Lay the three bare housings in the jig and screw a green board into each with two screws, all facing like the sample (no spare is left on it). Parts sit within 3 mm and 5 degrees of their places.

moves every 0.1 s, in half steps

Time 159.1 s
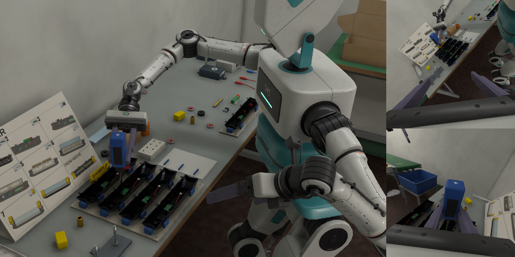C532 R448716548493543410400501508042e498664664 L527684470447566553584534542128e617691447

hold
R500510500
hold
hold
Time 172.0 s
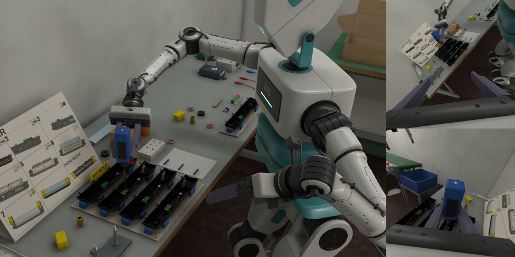C532 R450715554493544410400500508042e501663670 L527684470447566553584534542128e617691447

R500488500
hold
hold
hold
hold
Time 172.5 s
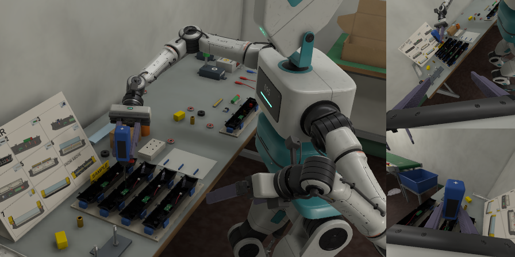C532 R450714554493544411400500508042e501662670 L527685470447566553584534542128e617691447

hold
hold
R500502498
R500506498
R500506498498500500500
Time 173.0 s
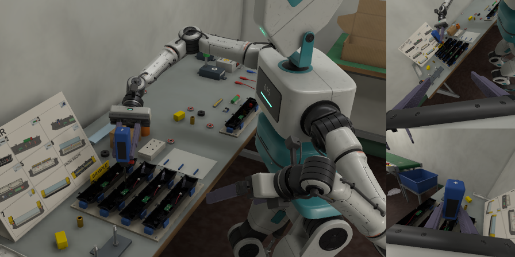C532 R450715554493544410400500508042e501662669 L527684470447566553584534542128e617691447

R500504500
R500504500
hold
hold
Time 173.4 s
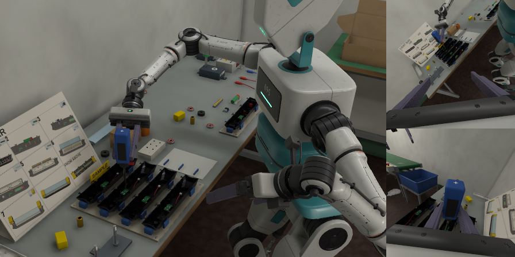C532 R450716554493544410400500508042e501664669 L527684470447566553584534542128e617691447

hold
hold
hold
hold
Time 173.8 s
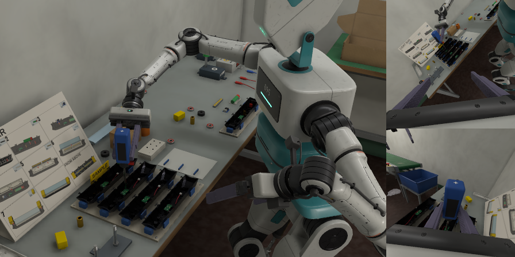C532 R450716553493544410400500508042e501664669 L527684470447566553584534542128e617691447

hold
R502500500500500500500
R502502500
hold
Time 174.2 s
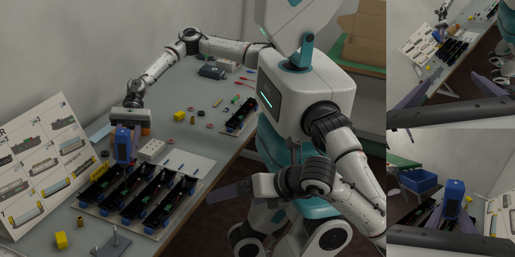C532 R451716553493544410400500508042e501664669 L527684470447566553584534542128e617691447

R500504502
hold
R500504500
R500506500
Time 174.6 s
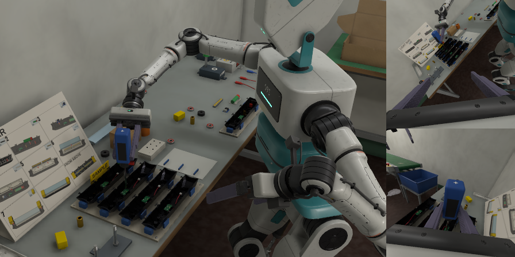C532 R451716554493543410400500508042e501664670 L527684470447566553584534542128e617691447

R500506500502500500500
hold
hold
R500506500
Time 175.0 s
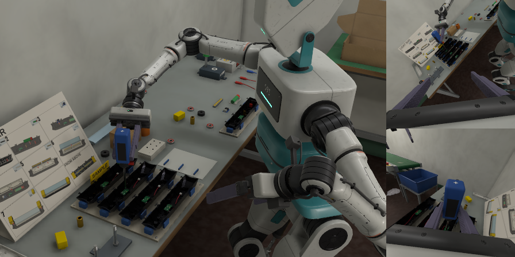C532 R450716554492544410400499508042e501664669 L527684470447566553584534542128e617691447

hold
R502508500
hold
hold
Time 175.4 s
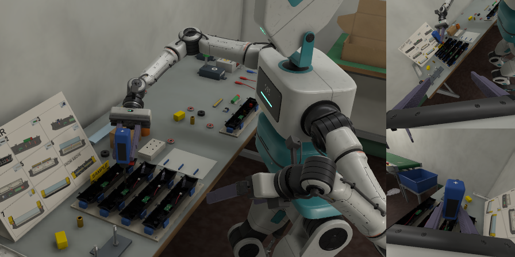C532 R450716554492544410400499508042e501664670 L527684470447566553584534542128e617691447

hold
hold
hold
hold
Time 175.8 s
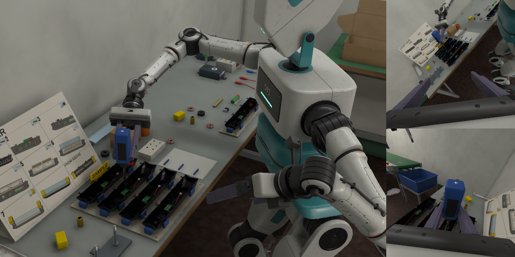C532 R450716554492544410400499508042e501664670 L527684470447566553584534542128e617691447

hold
hold
hold
hold
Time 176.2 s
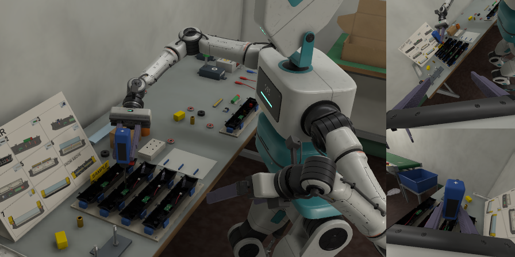C532 R450716554492544410400499508042e501663670 L527684470447566553584534542128e617691447

hold
hold
hold
R502504500
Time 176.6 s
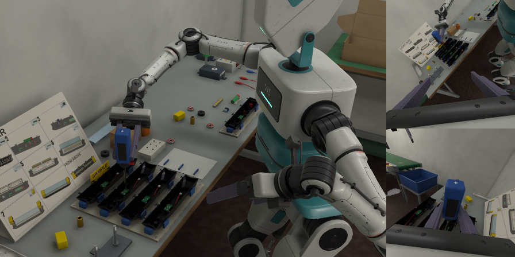C532 R450716554492544410400499508042e501664670 L527684470447566553584534542128e617691447

R502502498
hold
R500500500
hold
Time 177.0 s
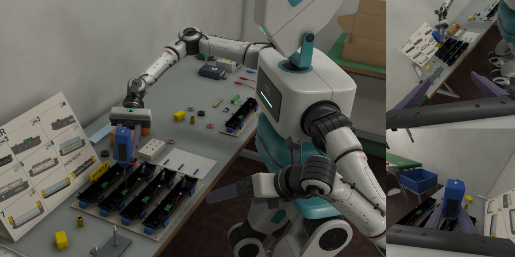C532 R451716553493544411400500508042e501663669 L527684470447566553584534542128e617691447

hold
R500502500
R500504500
hold
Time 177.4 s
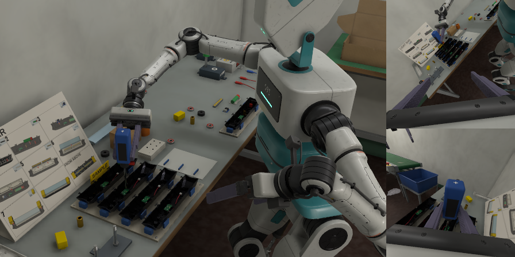C532 R451716553493544410400500508042e501663669 L527684470447566553584534542128e617691447

hold
R500506500
hold
hold
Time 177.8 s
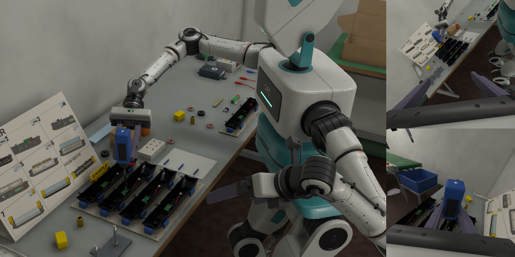C532 R451716553493544410400500508042e501664669 L527684470447566553584534542128e617691447

hold
hold
R502506500
hold
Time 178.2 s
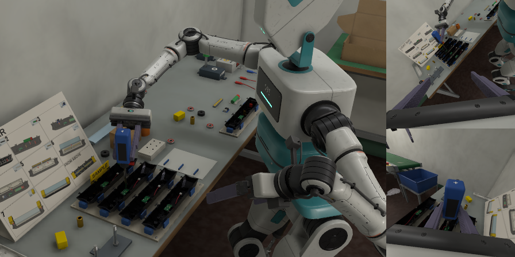C532 R451716553492544410400499508042e501663669 L527684470447566553584534542128e617691447

R502508500
hold
hold
hold
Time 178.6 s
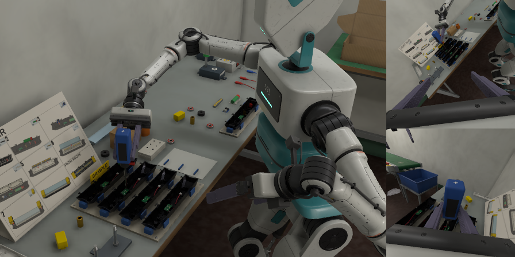C532 R451716553493544410400500508042e501664670 L527684470447566553584534542128e617691447

hold
hold
hold
hold
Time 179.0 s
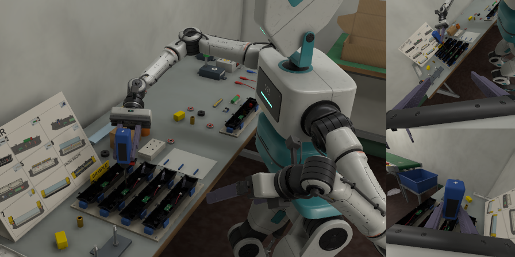C532 R451716553493544410400500508042e501664670 L527684470447566553584534542128e617691447

hold
hold
hold
hold
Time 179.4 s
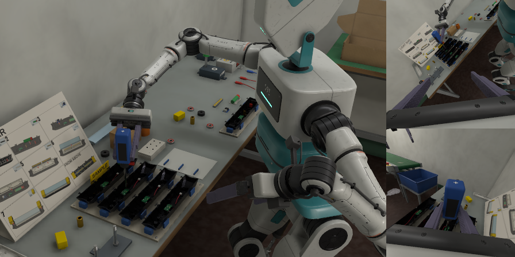C532 R451716553493544410400500508042e501664670 L527684470447566553584534542128e617691447

hold
hold
hold
R500508500
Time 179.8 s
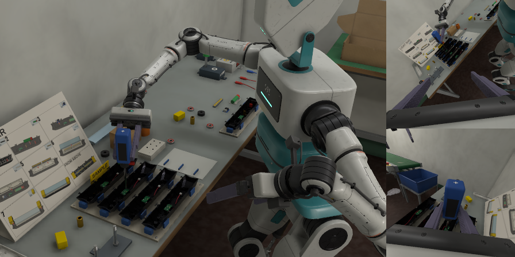C532 R451716553492544410400499508042e501664670 L527684470447566553584534542128e617691447

hold
hold
hold
R500510500
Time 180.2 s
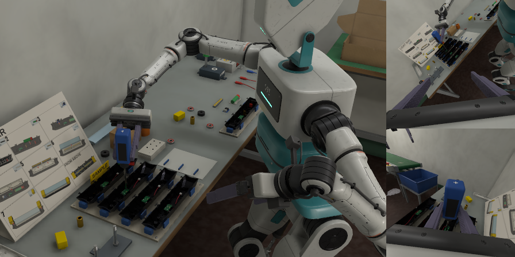C532 R451716553493544410400499508042e501664670 L527684470447566553584534542128e617691447

R500510502502500498500
hold
R502510500
hold
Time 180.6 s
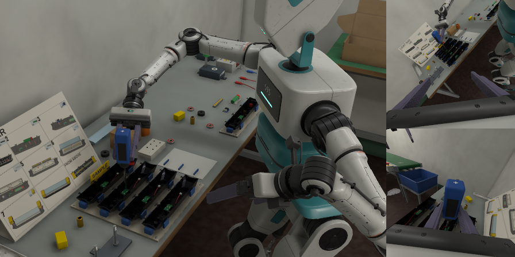C532 R451716553493544410400500508042e501664669 L527684470447566553584534542128e617691447

hold
hold
hold
hold
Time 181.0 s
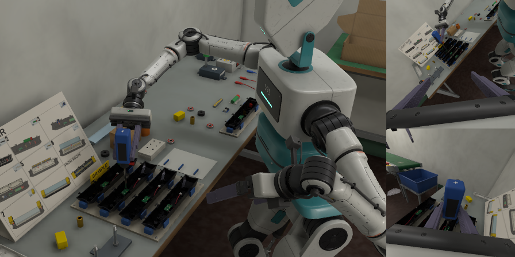C532 R451716553493544410400500508042e501664669 L527684470447566553584534542128e617691447

hold
hold
hold
hold
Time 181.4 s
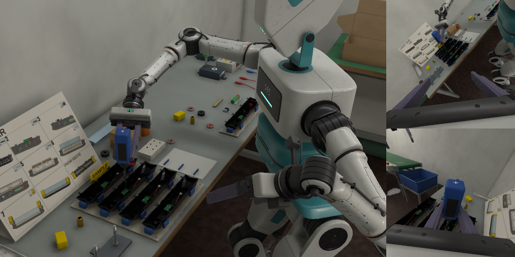C532 R451716553493544410400499508042e501663669 L527684470447566553584534542128e617691447

hold
hold
hold
hold
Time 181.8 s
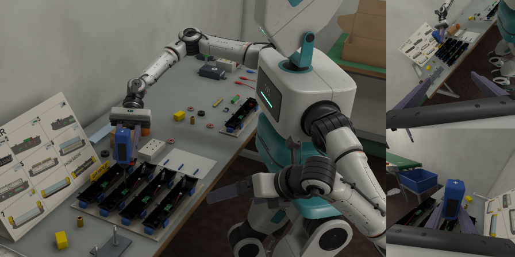C532 R451716553493544410400500508042e501664669 L527684470447566553584534542128e617691447

hold
R502510500
R500512500
hold
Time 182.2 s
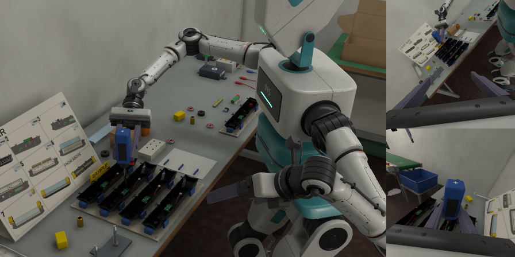C532 R451716553493544410400500508042e501664669 L527684470447566553584534542128e617691447

R500514502
hold
R502516500
hold
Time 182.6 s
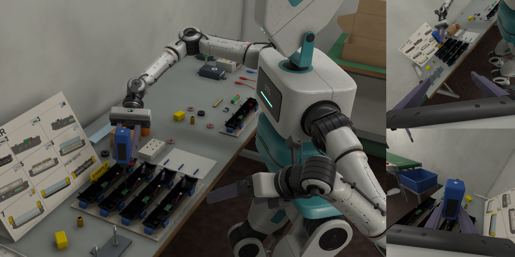C532 R451716554493544411400500508042e501664669 L527684470447566553584534541128e617691447

R502518498
R500518500502500498500
R500520500
hold
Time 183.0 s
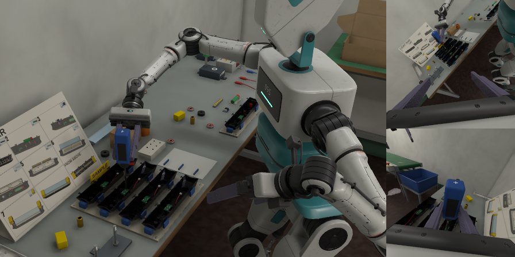C532 R450716554493544411400500508042e500664669 L527684470447566553584534542128e617691447

R502522500
hold
R502524500
hold
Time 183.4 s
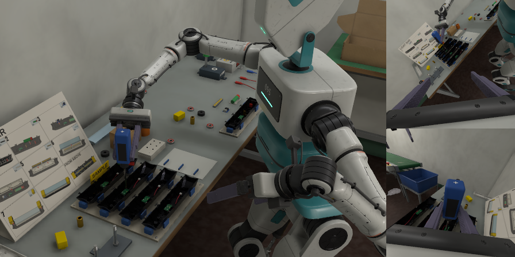C532 R451716554493544411400500508042e500664669 L527684470447566553584534542128e617691447

hold
R502526502
hold
R502526500
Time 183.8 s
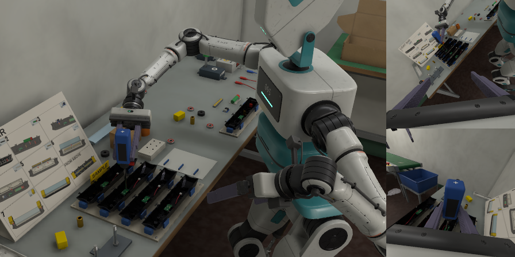C532 R451716554493544410400500508042e501664669 L527684470447566553584534542128e617691447

R502528500505500497500
R502528500
R502530500
hold
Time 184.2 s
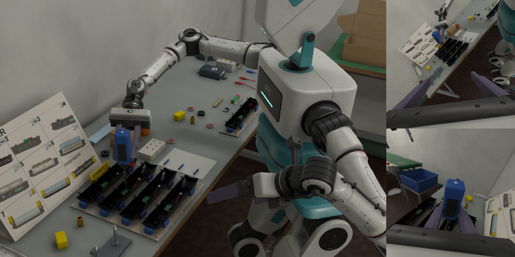C532 R451717554493544411400500508042e500664669 L528684470447566553584534542128e617691447

R502530502
hold
R502530502
R502532500
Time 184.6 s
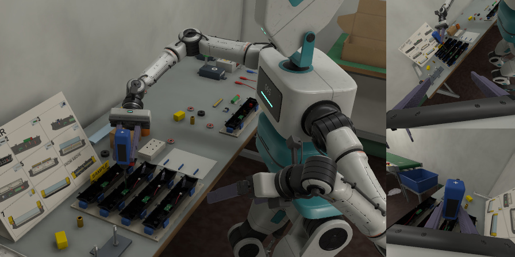C532 R450717554493544410400500508042e500664669 L528684470447566553584534542128e617691447

R502534500
hold
hold
hold
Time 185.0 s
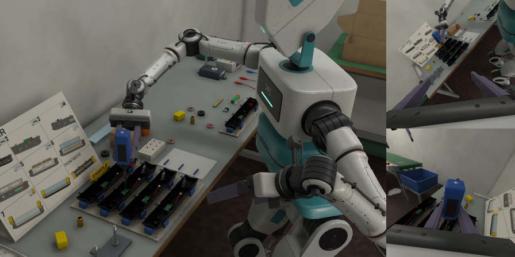C532 R450717554493544411400500508042e500664669 L528684470447566553584535542128e617691447

hold
hold
hold
hold
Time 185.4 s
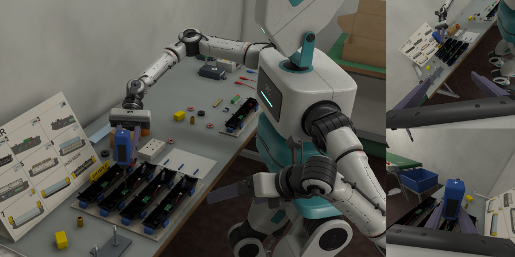C532 R451717554493544411400500508042e500665669 L528684470447566553584534542128e617691447

hold
hold
hold
hold
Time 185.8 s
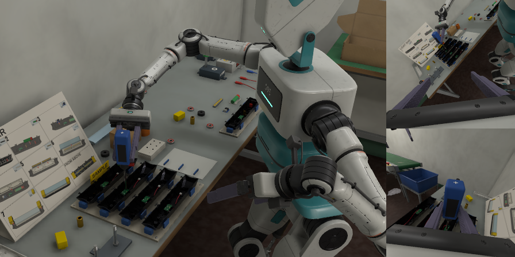C532 R450717554493544411400500508042e500665669 L528684470447566553584535542128e617691447

R496504501
R489476502
R486452507
R488436518501500504500e505458505
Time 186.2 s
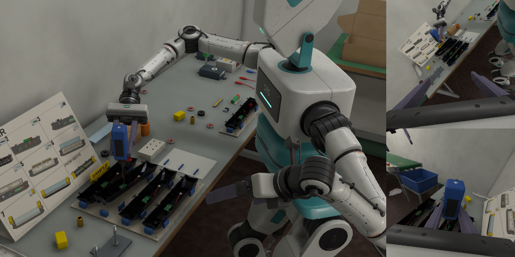C532 R448711555494546411400501508042e500661669 L527684470447566553584534542128e617691447

R507452546500496502500e520470533
R521470576e534488560
R529484594498496502500e544500573
R532490599498496502500e552504574
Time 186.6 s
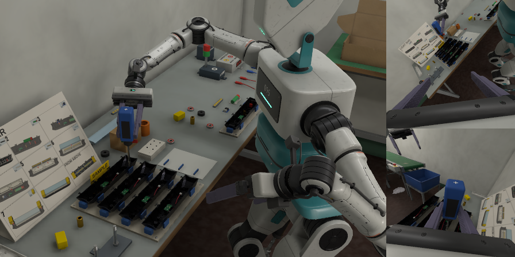C532 R453705572495545411400500505042e508657680 L527684470447566553584534541128e616691447

R534496599498496500500
R537500598498496500500
R537502598498494500500
R536504600
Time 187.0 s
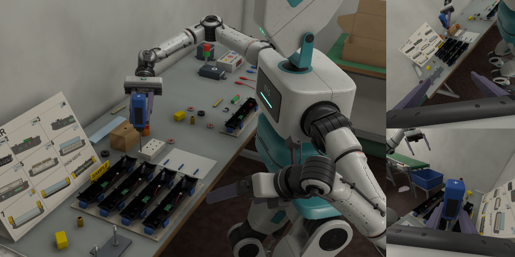C532 R461705593498544410400500503042e521660695 L527684470447566553584534542128e617691447

R536510600500496500500
R535516593500496500500
R528526569498494500500
R518530543
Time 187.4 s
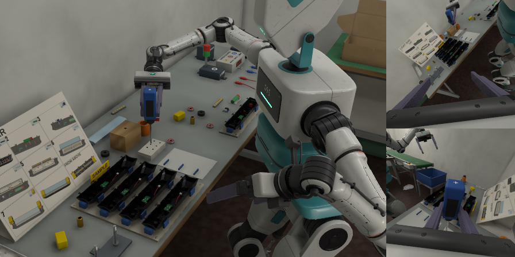C532 R467710611500543410400500500042e533664703 L527684470447566553584534542128e617691447

R510520519
hold
R500500500
hold
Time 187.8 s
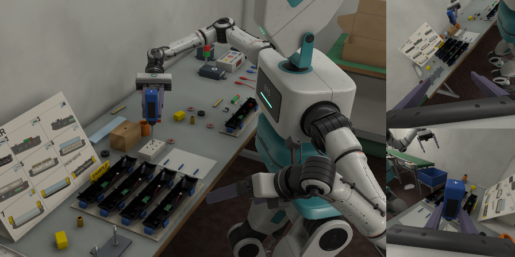C532 R468712612501544410400500499042e534665704 L527684470447566553584534542128e617691447

hold
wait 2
R500508500
R500518500
R500518500e495494495
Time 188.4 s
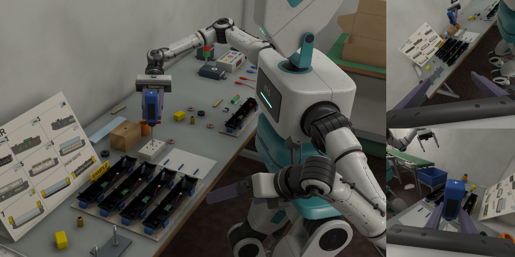C532 R468714612501544410400500499042e533665704 L527684470447566553584534542128e617691447

R500514500502500500500e495492497
R502510500e498500500
R504512501
R502508502
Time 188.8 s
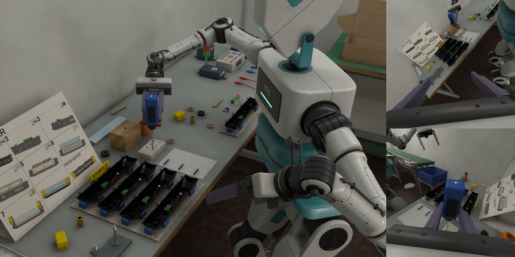C532 R468716612501544410400500499042e533664704 L527684470447566553584534542128e617691447

R499508504500500500500
R500508502
hold
hold
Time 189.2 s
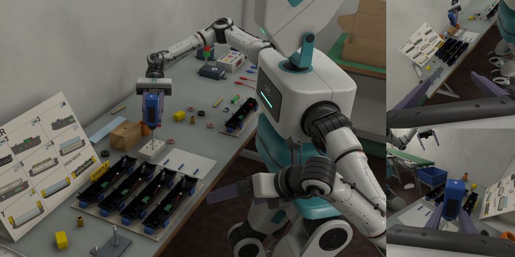C532 R468716612501544410400500499042e533665704 L527684470447566553584534542128e617691447

hold
hold
hold
hold
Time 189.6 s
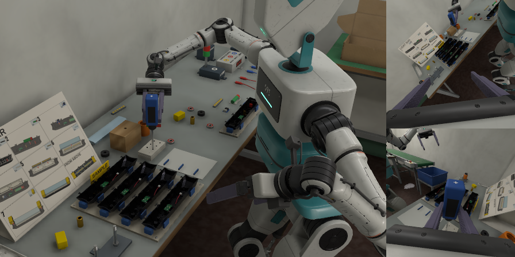C532 R468716612501544410400500499042e533665704 L527684470447566553584534542128e617691447

hold
hold
hold
hold
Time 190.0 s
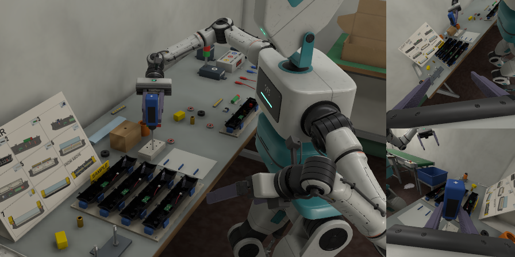C532 R468716612501544410400500499042e533665704 L527684470447566553584534542128e617691447

hold
hold
hold
hold
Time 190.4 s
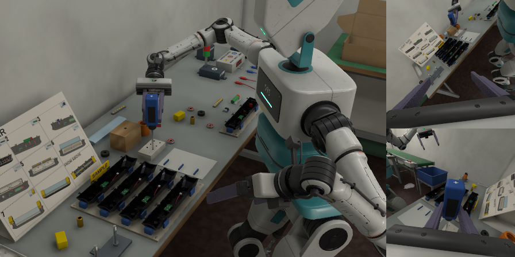C532 R468716612501544410400500499042e533665704 L527684470447566553584534542128e617691447

R500506502
hold
R500502500
R500498498
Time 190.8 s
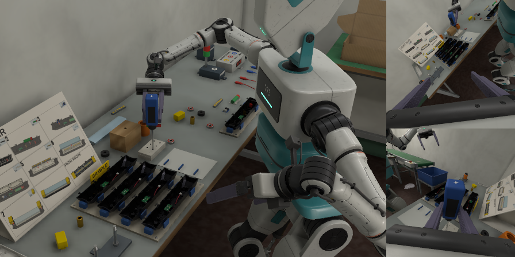C532 R468717612501544410400500499042e533665704 L527684470447566553584534542128e617691447

R500496498
R500494500
R500490500
R500490500
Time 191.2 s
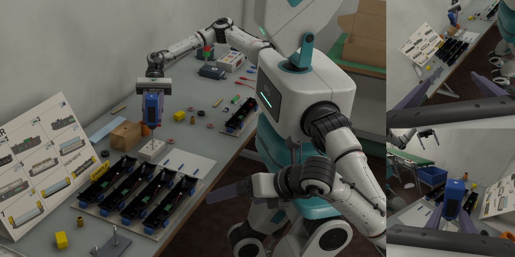C532 R468716612501545410400500499042e533665704 L527684470447566553584534542128e617691447

R500488500
R500486500
R500482500
R500478500
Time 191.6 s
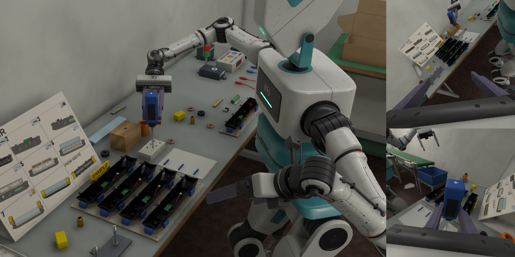C532 R468713612501544410400500499042e533664704 L527684470447566553584534542128e617691447

R500484500
R500492500
hold
hold
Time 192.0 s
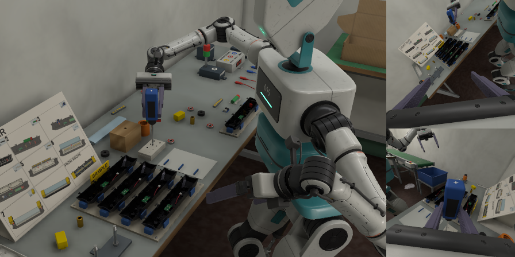C532 R468711612501545410400500499042e534664704 L527684470447566553584534542128e617691447

R501478478
R500460451
R498464424500498500500
R497480405e452480467
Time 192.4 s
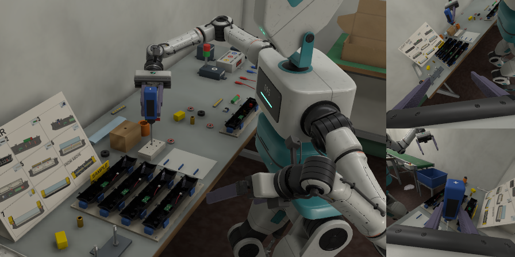C532 R468705602501545411400500499042e530662702 L527684470447566553584534542128e617691447

R498492395e447476460
R498496395
R498502395500498500500
R498506395
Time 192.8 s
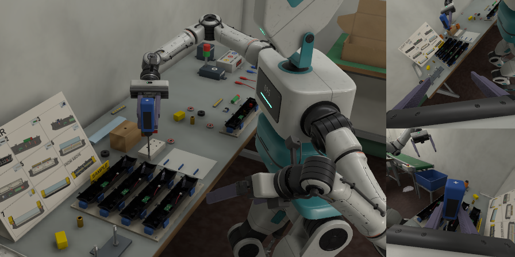C532 R467704582502545411400500498042e517658692 L527684470447566553584534542128e617691447

R498508395
R498508395
R498508395500500502500e449492424
R495512399e453498423
